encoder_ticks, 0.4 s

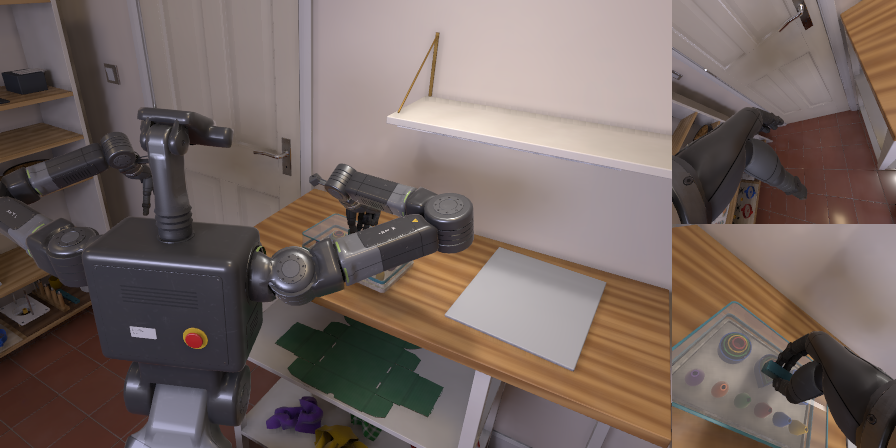R joints 133 67 -120 127 68 -84 87, 437 -321 95, 0 -1 -100, 87 -48 0, 12, tips 16 33 124, 25 60 125, 7 60 125, -10 43 56, -22 42 51. L joints 104 68 -78 123 74 -84 55, 447 271 136, 0 0 -100, -100 0 0, 96, tips 15 12 123, 21 -106 124, 4 -106 125, -13 -107 122, -28 -104 102. Torso joints 252. Base. Camera -710 -382 758, 87 9 -49, 12 -99 2
3566,2812,679,3489,2820,1089,3037,12,16,33,124,25,60,125,7,60,125,-10,43,56,-22,42,51,3230,2825,1161,3452,2891,1092,2672,96,15,12,123,21,-106,124,4,-106,125,-13,-107,122,-28,-104,102,252,0,0,2048

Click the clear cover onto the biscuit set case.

3546,2811,672,3492,2799,1095,3048,0,20,65,109,21,43,118,5,45,117,-10,43,56,-21,41,51,3230,2826,1161,3452,2891,1092,2672,96,15,12,123,21,-106,124,4,-106,125,-13,-107,122,-28,-104,102,252,0,0,2048
